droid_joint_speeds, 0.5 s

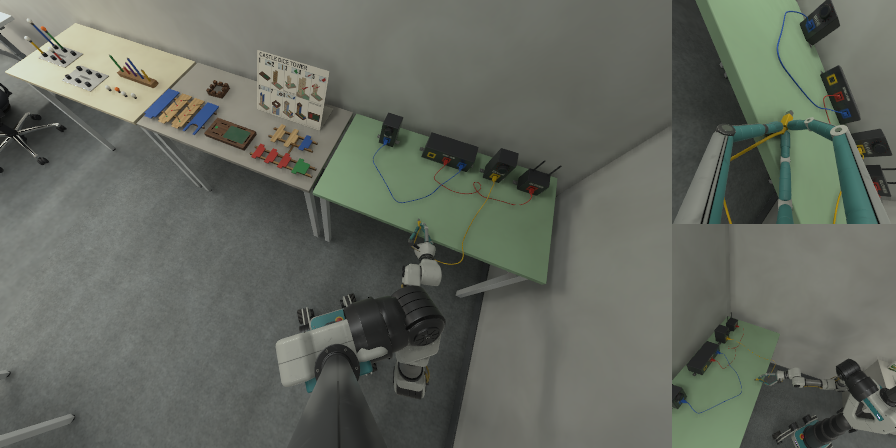R joints -32 -1 28 125 11 -33 63, 367 -530 12, 80 -37 -47, -16 -89 44, 7, tips 0 -8 198, 10 7 199, -7 7 199. Torso joints 398. Base. Camera 41 -22 1100, 38 -11 -92, -28 -96 0

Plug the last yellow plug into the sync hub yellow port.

[0.00, 0.00, 0.00, 0.00, 0.00, 0.00, 0.00, 1.00, 0.000, -0.003, 0.003, 0.031, 0.020, 0.011, -0.007, 0.006, 0.006, 0.000, 0.000, 0.000, 0.000]
